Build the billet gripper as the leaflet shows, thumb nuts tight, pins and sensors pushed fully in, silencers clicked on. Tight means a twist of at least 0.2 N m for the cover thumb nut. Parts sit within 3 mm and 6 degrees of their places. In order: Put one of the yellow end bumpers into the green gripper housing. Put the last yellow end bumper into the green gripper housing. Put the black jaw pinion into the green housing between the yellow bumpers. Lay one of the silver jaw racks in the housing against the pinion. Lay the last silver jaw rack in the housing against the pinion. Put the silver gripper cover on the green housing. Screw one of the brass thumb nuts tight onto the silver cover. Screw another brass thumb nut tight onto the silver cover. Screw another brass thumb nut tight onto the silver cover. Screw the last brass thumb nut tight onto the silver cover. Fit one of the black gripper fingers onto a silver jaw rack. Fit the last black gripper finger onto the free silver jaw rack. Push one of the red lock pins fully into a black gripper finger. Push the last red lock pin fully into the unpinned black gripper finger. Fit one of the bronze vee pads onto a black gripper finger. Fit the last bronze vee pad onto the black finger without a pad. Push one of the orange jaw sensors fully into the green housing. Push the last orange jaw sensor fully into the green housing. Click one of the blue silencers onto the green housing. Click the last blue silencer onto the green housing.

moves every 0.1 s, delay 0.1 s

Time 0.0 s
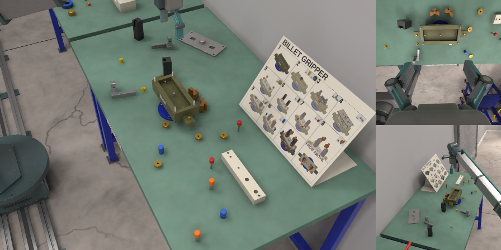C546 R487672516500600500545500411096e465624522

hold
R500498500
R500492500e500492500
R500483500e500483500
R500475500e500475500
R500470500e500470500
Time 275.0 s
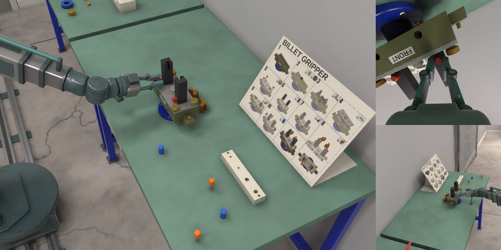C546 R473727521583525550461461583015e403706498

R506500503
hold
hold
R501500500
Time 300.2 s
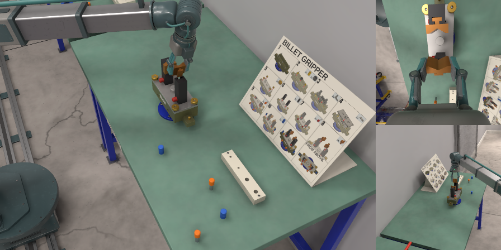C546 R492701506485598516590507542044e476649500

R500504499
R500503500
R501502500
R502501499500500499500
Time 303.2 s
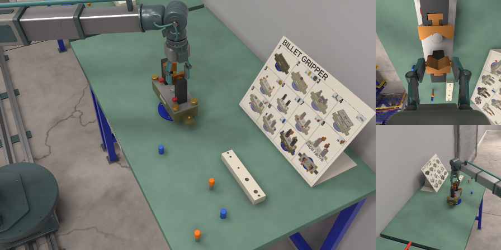C546 R492711507501600499590500543054e467657509

hold
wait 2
R500494500
R500487500
R500475499500501500500
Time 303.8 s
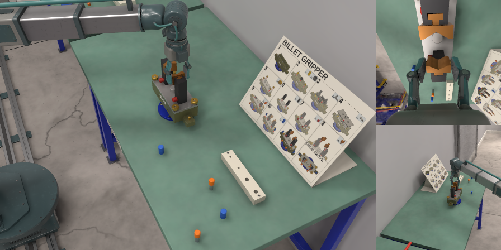C546 R492711507501600499590500543051e467657509

R500467496500503500500
R501468485500510499500
R503476472499519499497
R505493455499531498500
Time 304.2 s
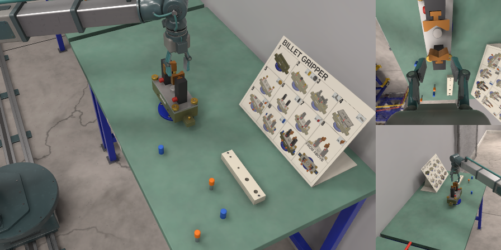C546 R492701505501600499592500539051e467648508

R507507442499540497495
R508518432499546496500
R508523428499549495500
R508525427499550494500
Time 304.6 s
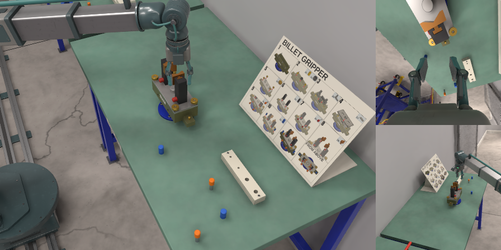C546 R494701486503600497600497495046e468648492

R508524427499550494495
R508524427499549494500
R508525427500549493500
R508525427500549492500
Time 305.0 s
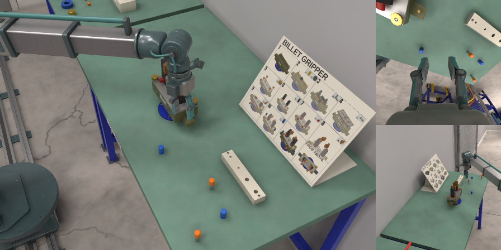C546 R496710459507599493577490437041e469656471

R508525427501549492496
R508524427501548492500
R508524427502548491497
R508524427502547491500
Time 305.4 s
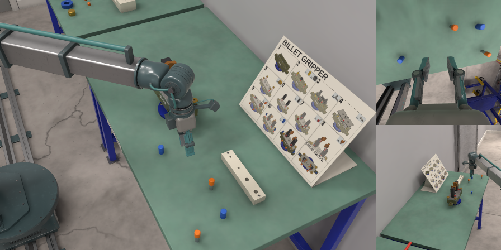C546 R499719433510599488526486404037e470664449

R508524427503547490500
R508525427503547490500
R507525429503546489496
R507523437503540490500
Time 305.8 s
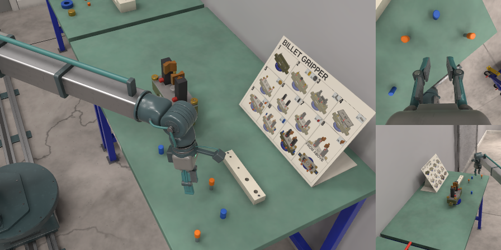C546 R502728406514598485466490406034e472673427

R505522448503533492500
R504518465502522494500
R502513479501513496500
R501507491500506498500
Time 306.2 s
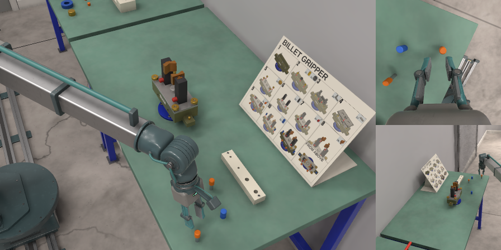C546 R504736386517597481429499429030e473680410

hold
hold
hold
R501506499
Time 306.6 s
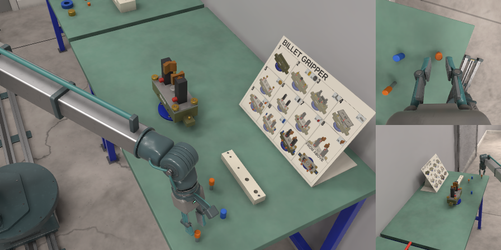C546 R504738384517597481425500433030e473682408

R502513498
R503518496
R503518496
R502512497
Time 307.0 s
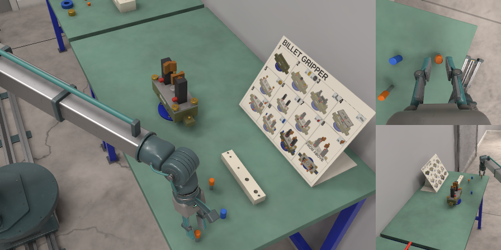C546 R504742383517597481426500433030e474685408

hold
hold
R499500500500500500479
hold
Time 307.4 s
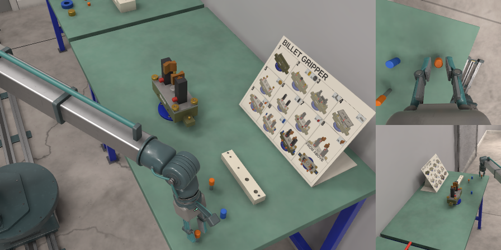C546 R505745382517597481426500433030e474688407

hold
hold
hold
hold
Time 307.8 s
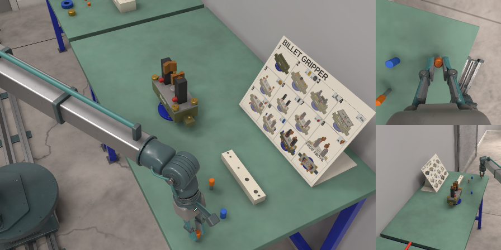C546 R505745382517597481426500433016e474688407

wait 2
R500495501
R500489502
R497483509501500498500
R494481518502500496500
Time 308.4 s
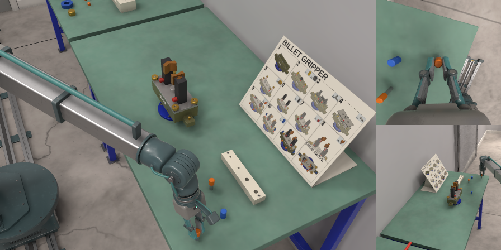C546 R505742383517597481426500433016e474687407

R488483533503500491500
R484487546504500487500
R479494558507500483500
R477498564509501481500
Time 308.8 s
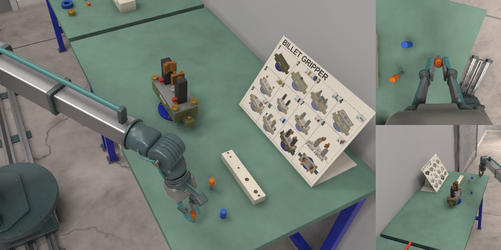C546 R500737395529594484426512434016e465682416

R476501567511502479500
R476501568512504477500
R475501568515506476500
R475502569519508476500
